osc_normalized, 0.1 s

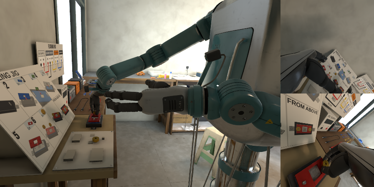R 561 -301 41, 1 0 -100, 50 -87 0, 16, tips 13 32 124, 24 62 125, 6 64 125. L 383 103 257, 60 -80 -1, -78 -59 21, 96, tips 15 12 123, 21 -106 124, 4 -106 125. Camera 375 491 347, -4 -97 -25, -100 3 6

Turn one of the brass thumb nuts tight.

[0.000, 0.000, 0.000, 0.003, -0.001, -0.019, 0.97, 0.000, 0.000, 0.000, 0.000, 0.000, 0.000, 0.000, 0.000, 0.000, 0.000, 0.000, 0.000, 0.000, 0.000, 0.000, -1.00, 0.000, 0.000, 0.000, 0.000, 0.000, 0.000, 0.000, 0.000, 0.000]
